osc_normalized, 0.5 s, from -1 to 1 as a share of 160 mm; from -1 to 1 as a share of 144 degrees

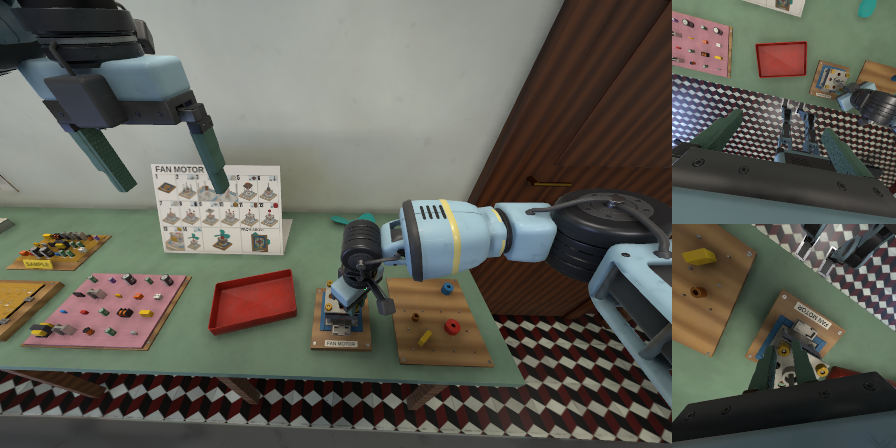R 410 -35 110, 0 -1 -100, -71 71 -1, 23. L 377 212 463, 0 0 -100, 0 -100 0, 110. Base. Head 2 42. Camera 146 3 607, 74 3 -67, 3 -100 0

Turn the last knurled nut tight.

[0.000, 0.002, -0.002, -0.002, 0.004, 0.427, 0.58, 0.000, 0.000, 0.000, 0.000, 0.000, 0.000, -1.00, 0.000, 0.000, 0.000, 0.000, 0.000]
